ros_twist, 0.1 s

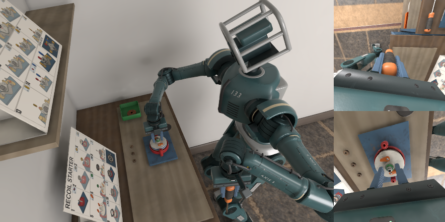R 456 -89 91, 0 0 -100, -100 -1 0, 32. L 295 390 283, -1 4 -100, 98 -20 -2, 29. Base. Camera 523 754 1030, -12 -74 -67, -97 24 -10

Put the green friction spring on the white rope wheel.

right_twist: {linear: {x: -0.016, y: -0.028, z: 0.095}, angular: {x: 0.00, y: 0.00, z: 0.00}}
right_gripper: {position: 0.032}
left_twist: {linear: {x: 0.000, y: 0.000, z: 0.000}, angular: {x: 0.00, y: 0.00, z: 0.00}}
left_gripper: {position: 0.001}
cmd_vel: {linear: {x: 0.000, y: 0.000}, angular: {z: 0.00}}
